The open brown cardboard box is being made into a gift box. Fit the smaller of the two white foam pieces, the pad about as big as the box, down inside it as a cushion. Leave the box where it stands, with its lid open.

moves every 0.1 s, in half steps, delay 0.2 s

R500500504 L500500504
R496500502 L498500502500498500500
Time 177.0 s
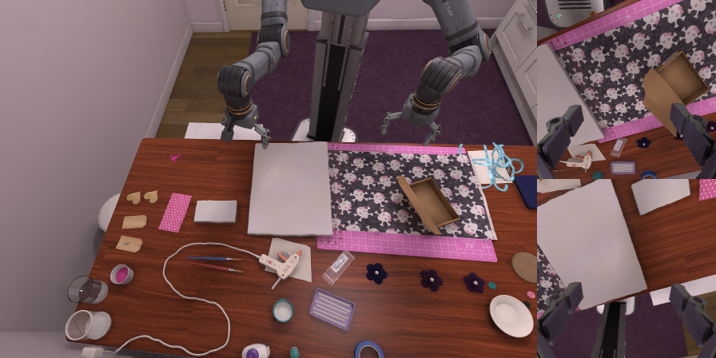C560 R473667377500600500409500542106e496639451 L590672376500600500591500459106e642645433

R488496499498500502500 L496498500500496502500
R474490494496502504500 L490494493498490506500
R460484491494504508500 L487490487497484510500
R443476486491506511500 L479486479497476514500
R427468481487508515500 L474482472497468518500
R415460479485508517500 L466478468499462520500
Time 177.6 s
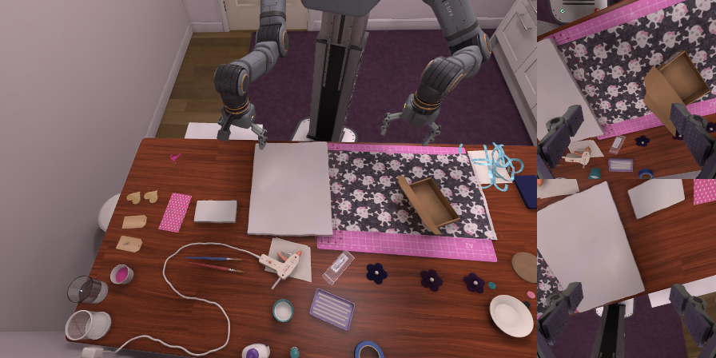C560 R469665376497600498410498543106e493637450 L589671374496600499593503465106e642644431

R409456480485508517500 L462476464499460522500
R409450480485508517500 L458476463500460524500
R409448484485510517500 L456476463500460524500
R409446486485510517500 L454474463500460524500
R409444488485510517500 L452474463502460524500
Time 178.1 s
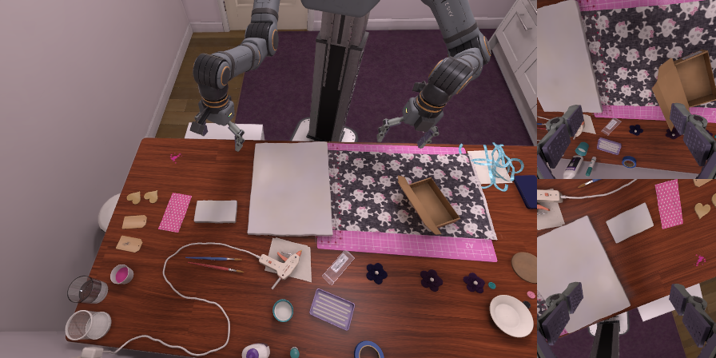C560 R451656371485598489413492549106e484632448 L581666366481598496598518491106e638644427

R410444492485508517500 L450474463502460524500
R410442494485508517500 L446474463504460526500
R412438498485510517500 L442474462506460526500
R414438499485510517500 L440474462508462527500
R416436503485510517500 L434472462508462527500
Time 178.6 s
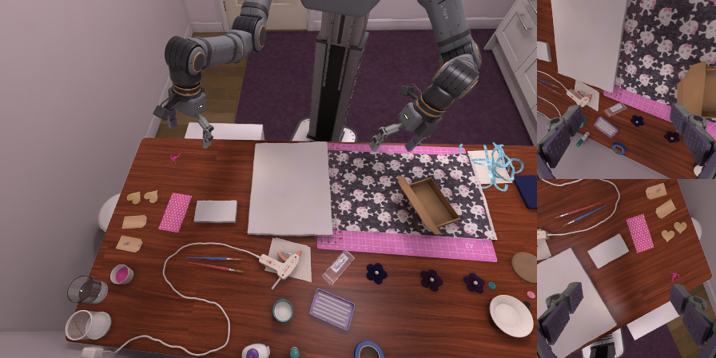C560 R432644368472594480418488555106e475626448 L571660358466594490591535521106e630646423

R416436505485508517500 L432472464510464527500
R417434509485510517500 L426470465512464527500
R417432511485510515500 L424470467512464527500
R421432513485510515500 L418470467514464527500
R421432517485510515500 L416470467516466527500
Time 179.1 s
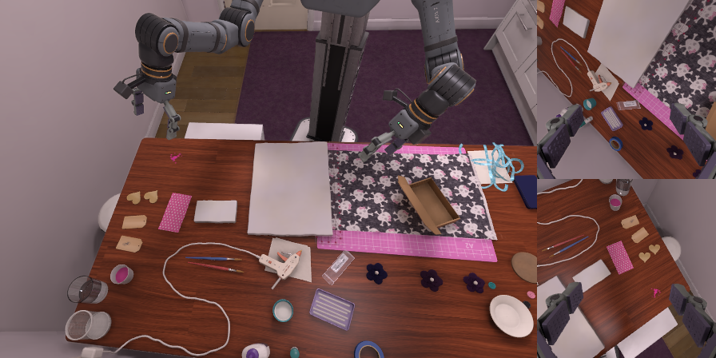C560 R414630368460587473424484563106e468620448 L557654349452586487573548548106e616648418

R429436518487508513500 L410468468518466527500
R437442516489508511500 L406466472518468527500
R451454515491506509500 L399466476520468527500
R463466514494504508500 L393466477520468527500
R477478511496502506500 L387464479522470527500
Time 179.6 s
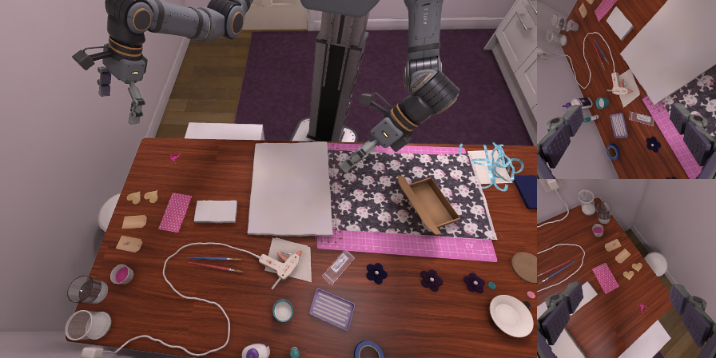C560 R398616371450580468429484569106e461613450 L538647342439578484548552570106e599647414

L383462483524472528500
L378462488524474526500
L376462492526474526500
L374462498526476526500
L374462502527478524500
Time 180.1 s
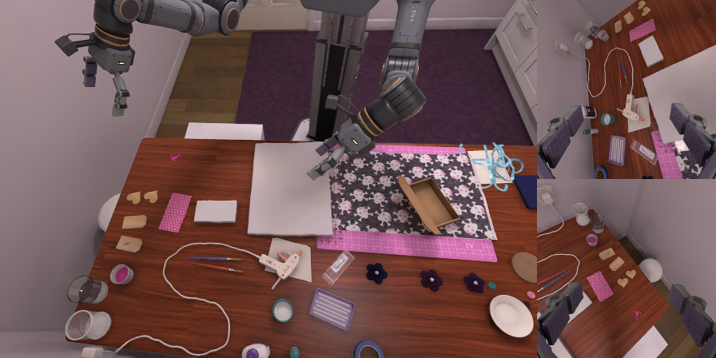C560 R394612372447578467431483570106e460613450 L513640338428568484522544587106e580642412

L373464508527480522500
L373466514527480520500
L372468520527482520500
L374468526525484518500
L376470530525486518500
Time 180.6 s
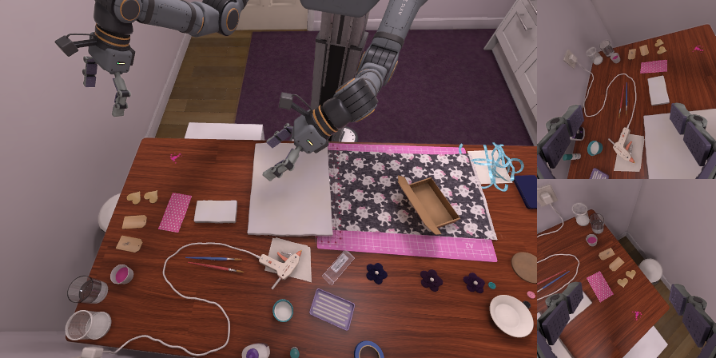C560 R394613372447578467431483570106e460613450 L485632338421559485502527596106e563633412

L378472534525488516500
L387478537523488513500
L402482536521490511500
L424486531515492509500
L446490523512494507500
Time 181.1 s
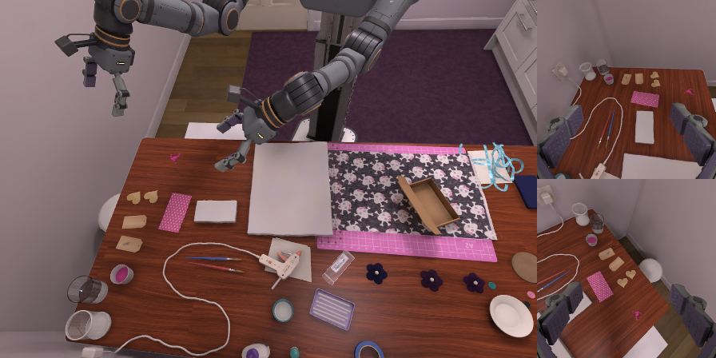C560 R394613372447578467431483570106e460613450 L458626344416553488491508599106e551621414

L469494516508496504500
hold
hold
hold
hold
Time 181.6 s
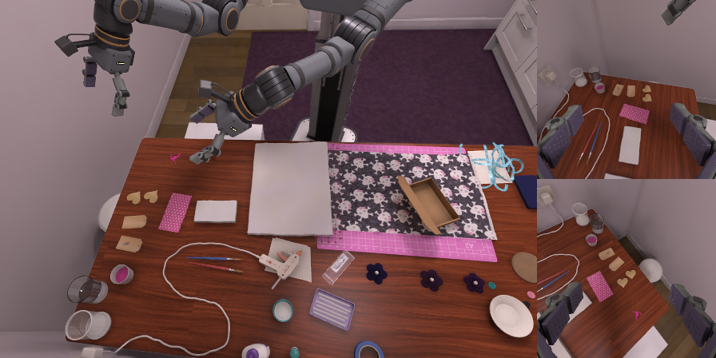C560 R394613372447578467431483570106e460613450 L448624348414551489487500599106e548616415

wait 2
R506500504 L508502504
R508500504
hold
L506500504
hold
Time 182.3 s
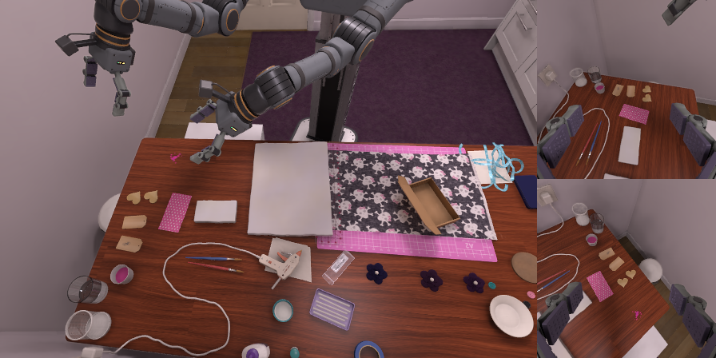C560 R394613372447578466431483570106e460613450 L448624348414551489487500599106e548617415

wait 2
R504502502 L506502502
R504506502e500500496 L506508502e502498494
R504516502e500508496 L506516502e502506494
R504524502e500516496 L504524502e500516494
R504532502e500524496 L504532502e500522494
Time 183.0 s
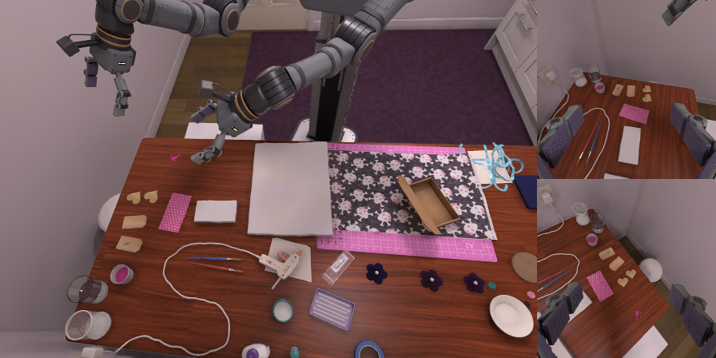C560 R394614372447578466431483570106e460614450 L449625348414551489487500599106e549618415

R504540502e500532498 L504540502e500532494
R504548502e500540498 L504548504e500540496
R504558502e500548498 L504556504e500546496
R504564502e500554498 L504564504e502550496
R504570502e502558500 L504570502e502554496
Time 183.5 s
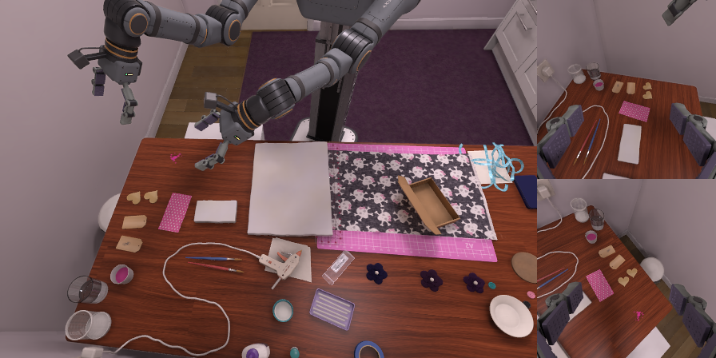C560 R394623372447578467431483570106e460623450 L448634348414551489487500599106e548627415

R504566502e500556500 L504568502e502554496
R504564502e500554498 L506564502e502552496
R504556502e500548498 L506558502e502548494
R504554502e500546498 L506556502e502546494
R502554502e500546498 L504554502e500544494
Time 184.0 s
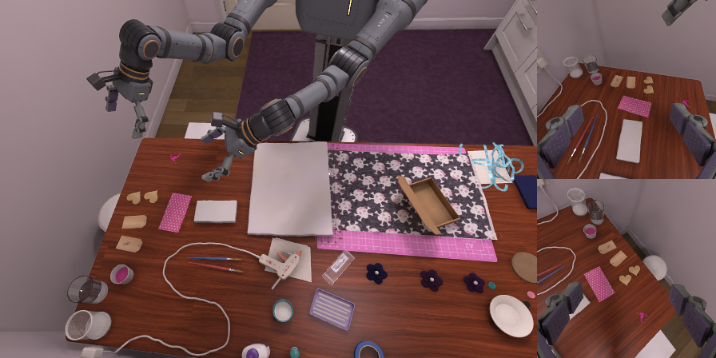C560 R394637372447578467431483570106e460637451 L448648348414551489487500599106e549640416

R502556502e500548498 L504554502e500546494
R502558502e500550498 L504556502e500548496
R504558502e500550498 L504558504e500550496
R504558502e500550498 L504558504e500550496
R504558502e500550498 L504560504e500548496
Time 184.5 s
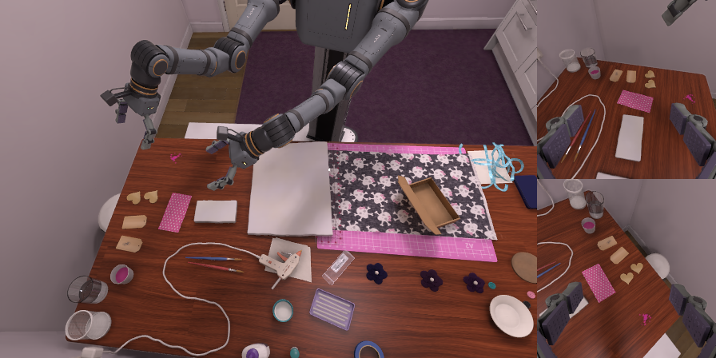C560 R394649372447578466431483570106e460649451 L448660348414551489487500599106e549652416

R504556502e500548498 L504556502e500546494
R504556502e500548498 L504558502e500546494
R504554502e500548496 L504554502e500546494
R504556502e500548496 L504556502e500548496
R504556502e500550498 L504556502e500548496
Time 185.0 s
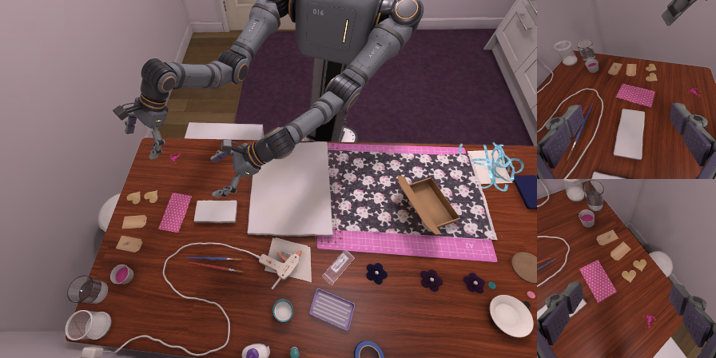C560 R394661373447578466431483570106e460661451 L448673348414551489487500599106e549664416

R504556502e500548496 L504554502e500548496
R504556502e500548496 L504556502e500548496
R502556502e500548498 L504556502e500548496
R502556502e500548498 L504558502e500548496
R502556502e500548498 L504558502e500548496
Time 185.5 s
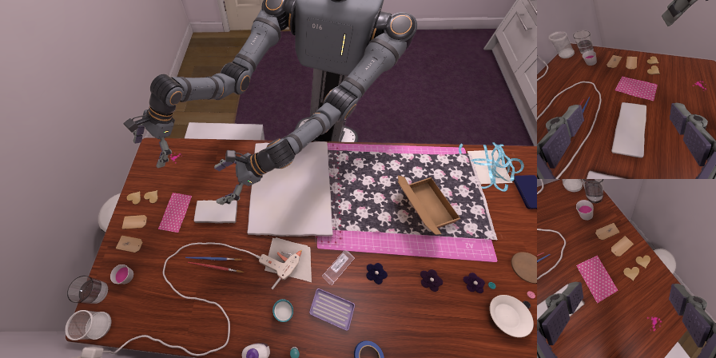C560 R394673373447578467431483570106e460673451 L448684348414551489487500599106e549676415

R504556502e500548498 L504556502e500548496
R504554502e500548496 L504554502e500548496
R504556502e500548496 L504556502e500548496
R504556502e500548498 L504556502e500548496
R504556502e500548498 L504556502e500548496
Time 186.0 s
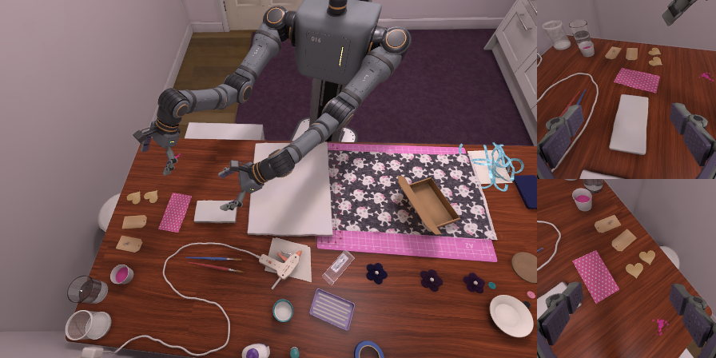C560 R394685373447578467431483570106e460685451 L449696348414551489487500599106e549688415

R502556500e500548498 L504556502e500548496
R502556500e500548496 L504556502e500548496
R502556500e500548496 L504556502e500548496
R504554502e500548498 L502556502e500548496
R504550502e500548496 L502552502e500548496
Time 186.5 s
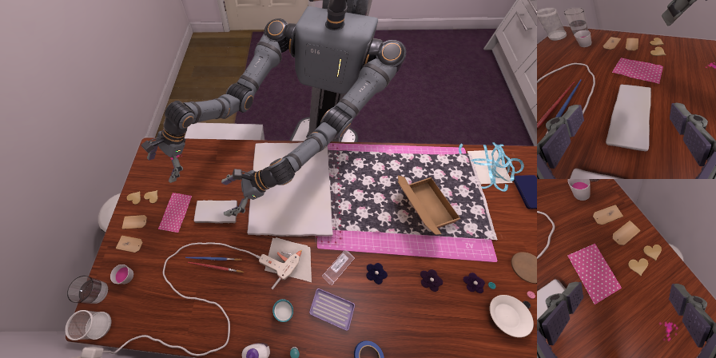C560 R394697372447578467431483570106e460696451 L449708348414551489487500599106e549700415

R504544502e500544496 L502546504e500546494
R502538502e500534496 L504538504e500538496
R502530502e500526496 L504530502e500526496
R502522502 L504520502
L504512502
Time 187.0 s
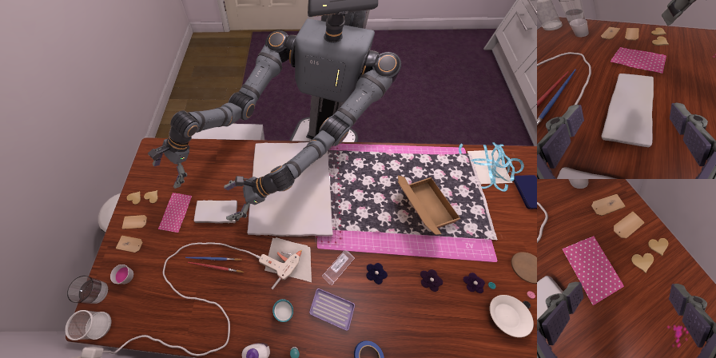C560 R394706372447578466431483570106e460706450 L449718349414551489487500599106e548710415

hold
hold
L502512502500502502500
L498522502
L496538502
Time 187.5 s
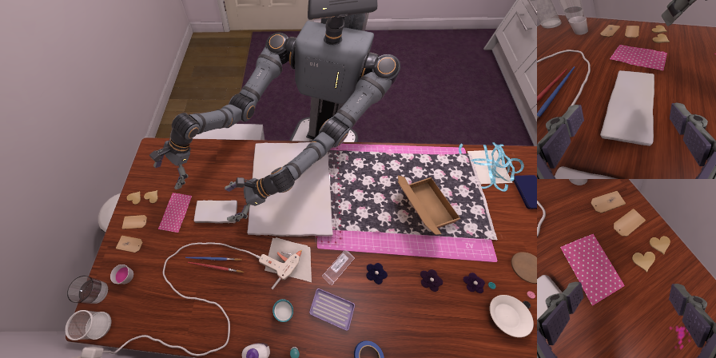C560 R394707373447578467431483570106e460708450 L449719349414550489487500599106e549712415

L492548501498502502500
L492554501
L492556501
L496550502500502500500
L496540502
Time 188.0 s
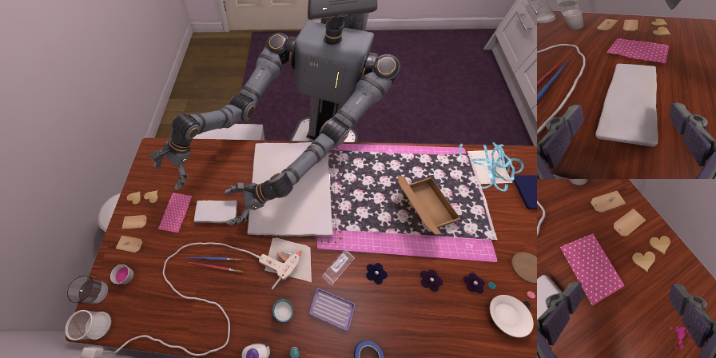C560 R394707373447578467431483570106e460708450 L446729348414549490489501599106e549712415

L498528502
L500520502
hold
hold
hold
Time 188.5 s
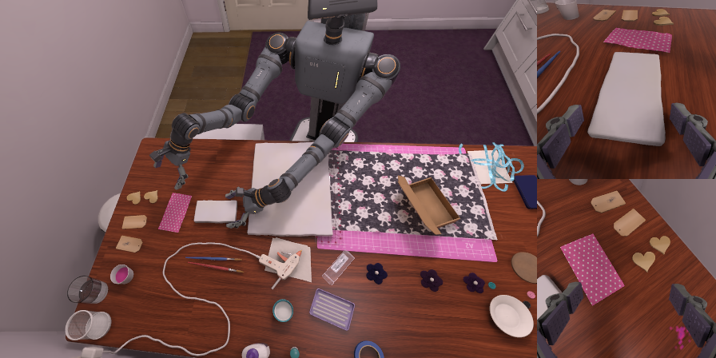C560 R394707373447578467431483570106e460708450 L445735348414550491490500599106e549711414

L504502502500500500467
hold
hold
L504500504
hold
hold
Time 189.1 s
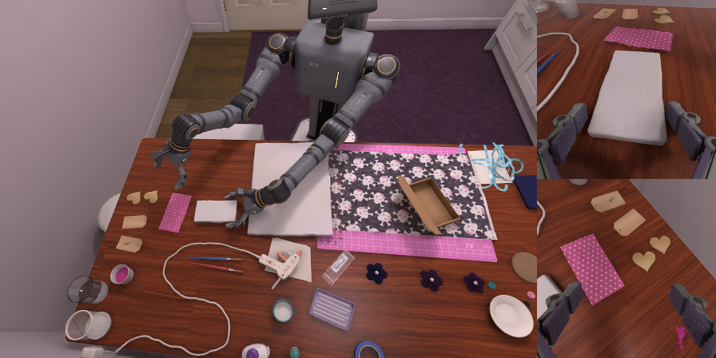C560 R394707373447578467431483570106e460708450 L445735348414550491490500599087e549710414

hold
hold
R504496502 L502498502
R504486502e500480498 L502488502e500482498
R504468502e500464496 L504470502e500468498
R502450502e500446496 L504448504e500454500
